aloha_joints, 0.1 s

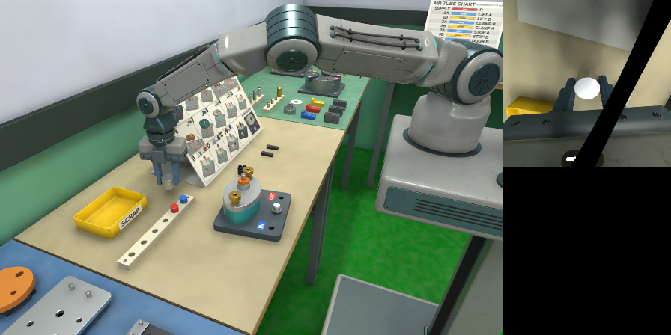R joints -36 74 -37 59 43 59 70, 691 221 42, 1 0 -100, -95 -32 0, 34. Torso joints 616. Base. Camera 177 831 550, 34 -78 -52, -92 -40 0
[-0.632, 1.292, -0.653, 1.032, 0.749, 1.026, 1.222, 0.31, 0.616, 0.000, 0.000, 0.000]

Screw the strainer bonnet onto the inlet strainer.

[-0.650, 1.224, -0.674, 1.071, 0.734, 1.063, 1.209, 0.23, 0.616, 0.000, 0.000, 0.000]
